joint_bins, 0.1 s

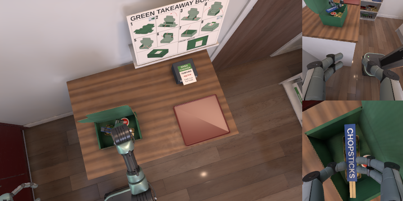R joints 39 0 75 11 -104 30, 637 -190 84, 17 19 -97, 89 -45 7, 18, tips 0 -20 130, 12 15 130, -12 15 131. L joints 16 37 101 86 -101 26, 472 241 152, 2 -73 -69, -100 -5 3, 46, tips 0 32 146, 12 -31 147, -12 -31 147. Torso joints 753. Base. Camera 523 -343 1147, 20 -6 -98, -31 -95 0

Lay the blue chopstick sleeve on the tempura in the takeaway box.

127 128 123 128 134 127 6 128 128 128 128 128 128 128 128 128 128 128 128 128 128 128 92 128 128 128 128 128 128 128 128 128 128 128 128 128
